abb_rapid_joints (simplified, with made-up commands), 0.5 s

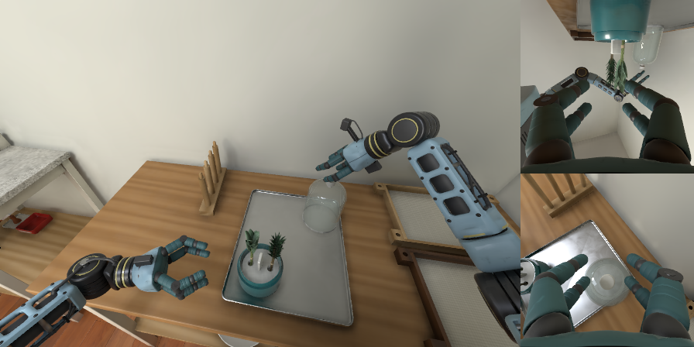R joints 57 29 -36 85 67 -84 71, 615 -116 229, 36 50 -79, 81 -58 0, 51, tips 19 -33 131, 19 34 131, -19 34 131, -19 -34 131. L joints -41 49 12 121 -40 58 -12, 329 173 152, 27 -96 -3, 96 27 0, 47, tips 19 31 131, 19 -31 131, -19 -31 131, -19 31 131. Torso joints 757. Base. Camera 136 13 605, 74 11 -66, 15 -99 0
T_ROB_R: MoveAbsJ [57.1,28.9,-35.6,85.2,66.9,-83.5,70.8], v10, fine, tool0;
T_ROB_R: g_MoveTo 51.0;
T_ROB_R: Set_thumb [18.6,-33.4,130.8];
T_ROB_R: Set_index [18.6,33.9,131.0];
T_ROB_R: Set_middle [-18.6,33.9,131.0];
T_ROB_R: Set_ring [-18.6,-33.8,131.0];
T_ROB_L: MoveAbsJ [-40.7,49.4,12.1,121.3,-39.7,58.0,-11.8], v10, fine, tool0;
T_ROB_L: g_MoveTo 46.5;
T_ROB_L: Set_thumb [18.6,31.3,131.0];
T_ROB_L: Set_index [18.6,-31.4,131.2];
T_ROB_L: Set_middle [-18.6,-31.1,130.7];
T_ROB_L: Set_ring [-18.6,31.1,130.6];
Set_torso [756.8];
Set_base [0.0,0.0,0.0];

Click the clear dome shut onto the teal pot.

T_ROB_R: MoveAbsJ [54.6,29.4,-35.8,85.7,66.3,-81.5,69.9], v20, fine, tool0;
T_ROB_R: g_MoveTo 51.6;
T_ROB_R: Set_thumb [18.6,-33.6,130.8];
T_ROB_R: Set_index [18.6,34.2,131.0];
T_ROB_R: Set_middle [-18.6,34.2,131.0];
T_ROB_R: Set_ring [-18.6,-34.2,131.0];
T_ROB_L: MoveAbsJ [-40.6,49.4,11.9,121.4,-39.8,57.8,-11.7], v10, fine, tool0;
T_ROB_L: g_MoveTo 46.4;
T_ROB_L: Set_thumb [18.6,31.4,130.5];
T_ROB_L: Set_index [18.6,-31.5,130.5];
T_ROB_L: Set_middle [-18.6,-31.8,130.7];
T_ROB_L: Set_ring [-18.6,32.0,130.7];
Set_base [-0.1,-0.2,0.0];
